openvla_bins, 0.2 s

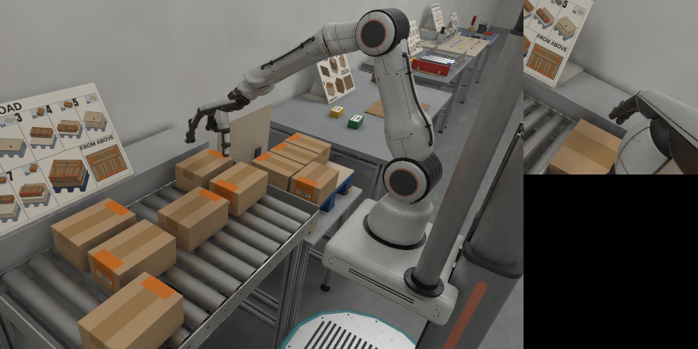R -184 -102 1317, -22 92 32, -84 -34 41, 130, tips 21 -9 176, 33 143 179, 9 142 178, -14 57 94, -31 56 84. Base. Camera 816, 9 -86 -51

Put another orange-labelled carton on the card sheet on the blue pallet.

123 133 129 128 128 127 244 128 128 128 128 128 128 128 128 128 128 128 128 128 128 128 128 128 128
